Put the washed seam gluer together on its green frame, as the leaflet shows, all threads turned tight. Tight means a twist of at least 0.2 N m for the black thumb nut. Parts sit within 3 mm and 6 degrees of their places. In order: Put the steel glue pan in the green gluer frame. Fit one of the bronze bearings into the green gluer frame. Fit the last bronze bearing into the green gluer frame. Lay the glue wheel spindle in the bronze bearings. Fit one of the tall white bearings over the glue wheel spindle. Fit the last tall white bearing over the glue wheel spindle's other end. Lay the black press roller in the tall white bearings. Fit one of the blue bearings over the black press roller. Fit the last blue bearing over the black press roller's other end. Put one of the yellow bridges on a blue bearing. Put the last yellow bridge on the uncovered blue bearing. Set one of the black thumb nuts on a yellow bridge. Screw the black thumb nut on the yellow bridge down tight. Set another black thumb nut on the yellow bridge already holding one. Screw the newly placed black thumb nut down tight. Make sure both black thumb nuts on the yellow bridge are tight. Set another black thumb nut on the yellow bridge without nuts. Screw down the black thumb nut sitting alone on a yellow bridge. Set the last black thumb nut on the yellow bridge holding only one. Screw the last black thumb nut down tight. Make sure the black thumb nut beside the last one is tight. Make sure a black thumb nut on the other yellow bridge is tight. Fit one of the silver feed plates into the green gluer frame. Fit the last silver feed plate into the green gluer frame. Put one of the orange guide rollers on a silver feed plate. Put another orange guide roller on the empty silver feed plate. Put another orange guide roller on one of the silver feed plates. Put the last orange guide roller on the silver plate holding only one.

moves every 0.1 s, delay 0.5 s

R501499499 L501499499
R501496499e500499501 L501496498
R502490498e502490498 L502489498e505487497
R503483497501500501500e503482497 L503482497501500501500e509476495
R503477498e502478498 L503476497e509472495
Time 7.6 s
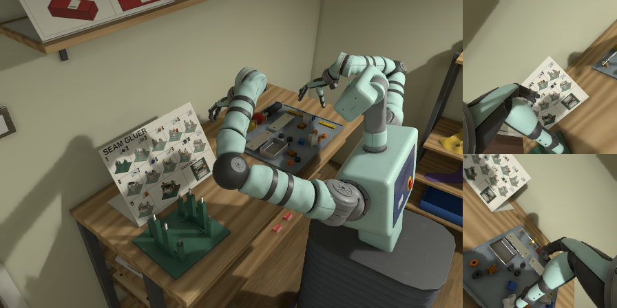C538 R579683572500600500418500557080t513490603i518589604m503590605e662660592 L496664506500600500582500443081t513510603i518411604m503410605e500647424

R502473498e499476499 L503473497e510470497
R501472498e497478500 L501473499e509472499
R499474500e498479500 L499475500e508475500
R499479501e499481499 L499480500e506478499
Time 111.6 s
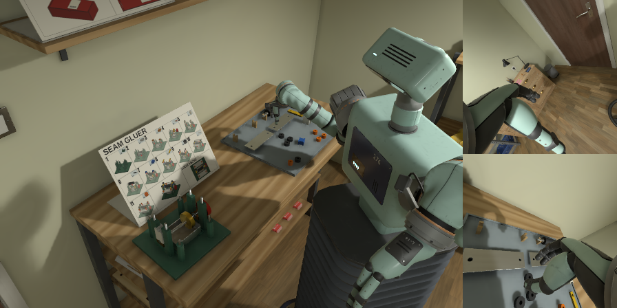C538 R550713592499600499492501600038t512514604i518565605m503565605e614704546 L556629332500600500584500555081t513510603i518411604m503410605e636619318

R537508535501518499500
R536507535501518499500e504491509
R535507533501517500500e503490510
R532507530500516500500e500491510
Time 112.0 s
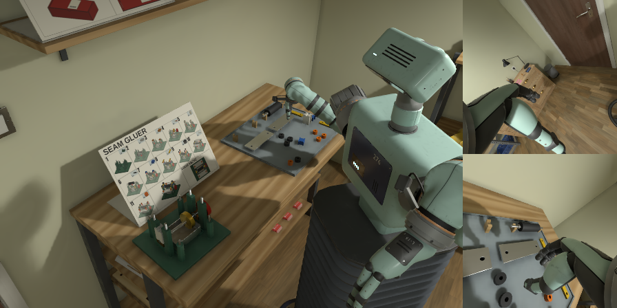C538 R567717607500600499521501598038t512514604i518565605m503565605e619701546 L556629332500600500584500555081t513510603i518411604m503410605e636619318

R526507525500513499500
R520508519501510499500
R512510511501506500500
R505511504
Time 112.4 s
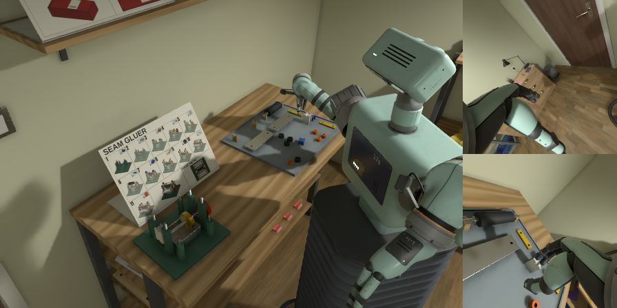C538 R583721623500600500546501589038t512514604i518565605m503565605e621697549 L556629332500600500584500555081t513510603i518411604m503410605e636619318

R501506501
hold
hold
hold
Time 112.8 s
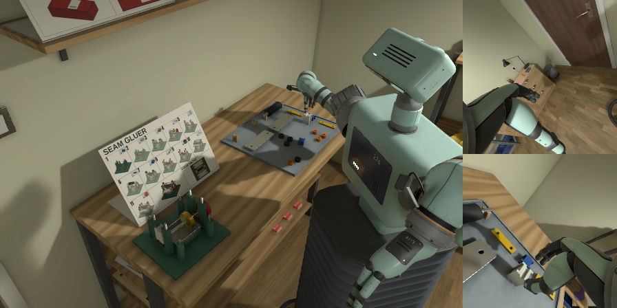C538 R591724631500600499559501581038t512514604i518565605m503565605e620695552 L556629332500600500584500555081t513510603i518411604m503410605e636619318

hold
R499499499
R498499498
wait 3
R499504499500502500500
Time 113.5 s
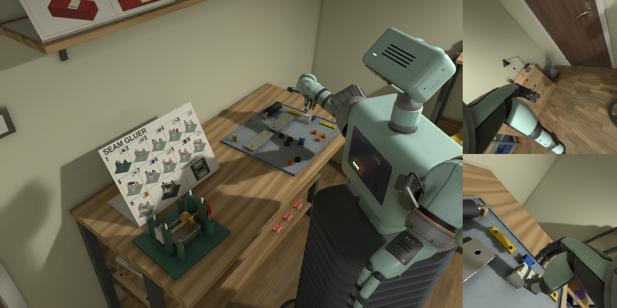C538 R592727632500600500559500581038t512514604i518565605m503565605e620695552 L556629332500600500584500555081t513510603i518411604m503410605e636619318

R498510499500503500500
R499513499500502500500
R499514500
R500512500
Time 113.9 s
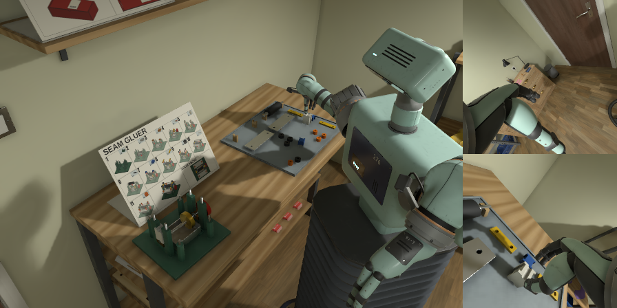C538 R591727631500600500559500581038t512514604i518565605m503565605e620695552 L556629332500600500584500555081t513510603i518411604m503410605e636619318

R500508499
R500503499
R500500500
hold
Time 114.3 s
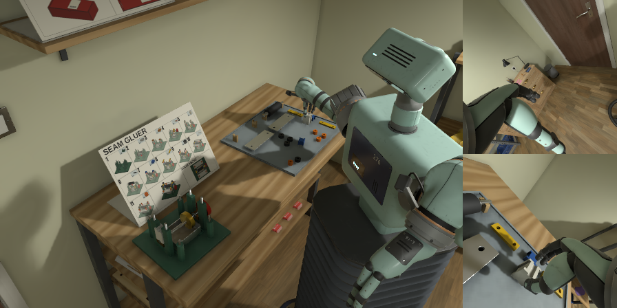C538 R591733631500600500562500579038t512514604i518565605m503565605e619697551 L556629332500600500584500555081t513510603i518411604m503410605e636619318

Rt500503500i500497500m500497500
Rt500505500i500495500m500495500
Rt500505500i500495500m500495500
Rt500505500i500495500m500495500
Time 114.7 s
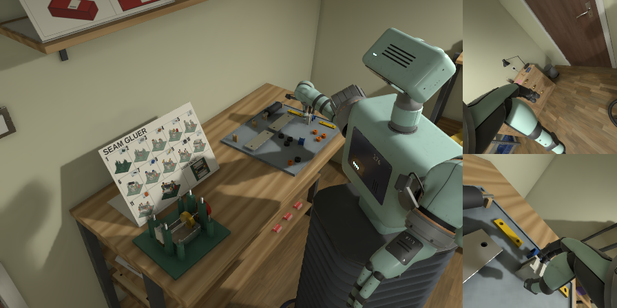C538 R591735631500600500562500579038t512514604i518565605m503565605e619697551 L556629332500600500584500555081t513510603i518411604m503410605e636619318

Rt500504500i500495500m500495500
Rt500504500i500495500m500495500
Rt500504500i500495500m500495500
Rt500501500i500499500m500499500
Rt501508498i499496499m500498499
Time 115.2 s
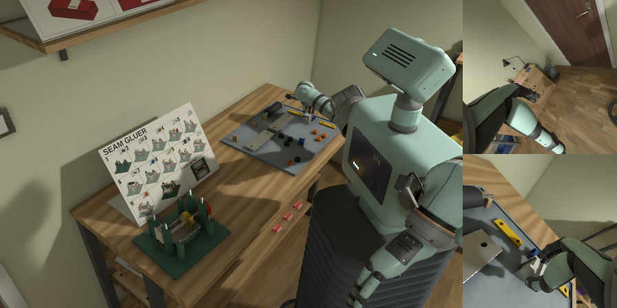C538 R591735631500600500562500579027t512519604i518559605m503559605e619697551 L556629332500600500584500555081t513510603i518411604m503410605e636619318

Rt501515496i499492497m500497498
Rt502518494i499489496m500495497
hold
Rt502517495i500488497m501493498
hold
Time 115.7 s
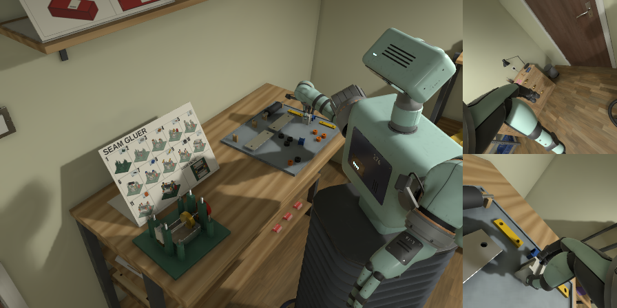C538 R591735631500600500562500579022t512520605i518556606m503556606e619697551 L556629332500600500584500555081t513510603i518411604m503410605e636619318

Rt501517495
R500497500
R500491500
R499483499
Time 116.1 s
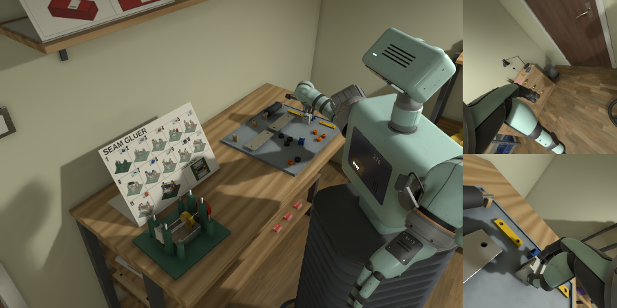C538 R591735631500600500562500579020t513523604i517555605m503555605e619697551 L556629332500600500584500555081t513510603i518411604m503410605e636619318

R496473496500498500500e502496503
R492468492500495499500e502496502
R483472484500490499500e502501497
R474480476500485500500e502505493
